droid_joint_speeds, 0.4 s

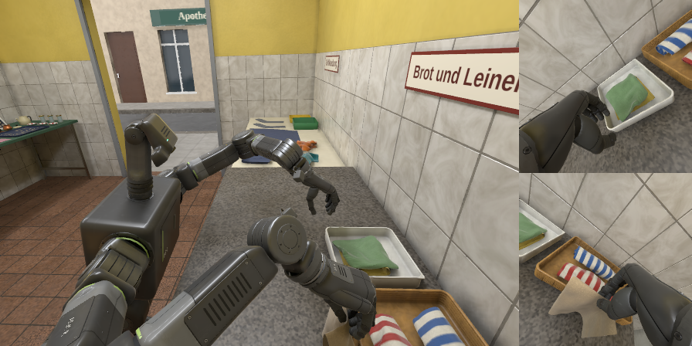R joints 144 66 -111 109 -101 72 -130, 537 -328 178, 14 -2 -99, 98 -10 14, 0, tips 16 36 124, 21 51 126, 5 50 125, -13 47 122, -27 49 109. L joints 121 25 -90 91 73 -83 66, 586 54 153, 4 1 -100, -100 3 -4, 34, tips 15 -22 124, 21 -71 125, 4 -71 125, -13 -72 122, -27 -74 109. Torso joints 174. Base. Camera 377 -637 604, 2 91 -41, 100 -3 -3

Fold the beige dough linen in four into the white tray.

[0.00, 0.00, 0.00, 0.01, 0.00, 0.01, 0.00, 1.00, 0.000, 0.000, 0.000, 0.000, 0.000, 0.000, 0.000, 0.000, 0.000, 0.000, 0.000, 0.000, 0.000, 0.000, 0.000, -0.18, -0.45, -0.06, -0.64, -0.08, 0.07, -0.02, 0.65, 0.000, 0.000, 0.000, 0.000, 0.000, 0.000, 0.000, 0.000, 0.000, 0.000, 0.000, 0.000, 0.000, 0.000, 0.000, 0.000, 0.000, 0.000, 0.000]
